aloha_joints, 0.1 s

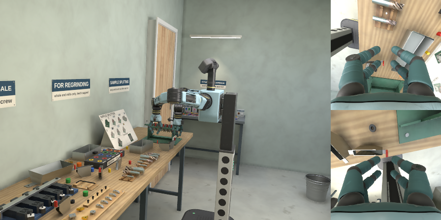R joints 94 18 -109 121 -96 73 25, 302 -5 110, 0 -1 -100, -19 -98 1, 22, tips 18 -19 131, 19 19 131, -19 19 131, -19 -19 131. L joints 116 63 -124 122 -85 74 68, 405 244 171, 1 -1 -100, 98 22 0, 22, tips 19 19 131, 19 -19 131, -19 -19 131, -19 19 131. Torso joints 780. Base. Camera -247 2139 623, 29 -95 -14, -95 -30 5
[2.031, 1.095, -2.167, 2.127, -1.489, 1.296, 1.181, 0.20, 0.019, 0.019, 0.131, 0.019, -0.019, 0.131, -0.019, -0.019, 0.131, -0.019, 0.019, 0.131, 1.635, 0.305, -1.909, 2.106, -1.682, 1.274, 0.431, 0.20, 0.018, -0.019, 0.131, 0.019, 0.019, 0.131, -0.019, 0.019, 0.131, -0.019, -0.019, 0.131, 0.780, 0.000, 0.000, 0.000]

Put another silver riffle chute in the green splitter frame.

[2.023, 1.131, -2.164, 2.117, -1.503, 1.317, 1.210, 0.20, 0.019, 0.019, 0.131, 0.019, -0.019, 0.131, -0.019, -0.019, 0.131, -0.019, 0.019, 0.131, 1.618, 0.304, -1.930, 2.101, -1.714, 1.254, 0.437, 0.20, 0.018, -0.019, 0.131, 0.019, 0.020, 0.131, -0.019, 0.018, 0.131, -0.019, -0.018, 0.131, 0.779, 0.000, 0.000, 0.000]
